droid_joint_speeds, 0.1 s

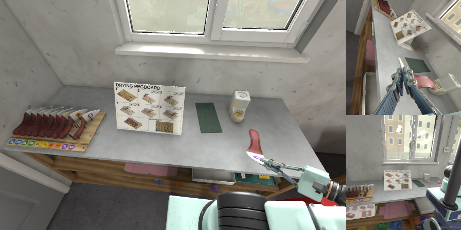R joints 93 55 18 110 36 71 -33, 285 -231 162, 58 72 -38, 64 -11 76, 3. Torso joints 406. Base. Head 6 49. Camera -2 143 760, 66 7 -75, 10 -99 0

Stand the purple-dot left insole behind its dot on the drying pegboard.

[0.00, -0.01, 0.00, 0.02, 0.00, -0.01, -0.01, 1.00, 0.001, 0.000, 0.019, 0.00, 0.00, 0.00]
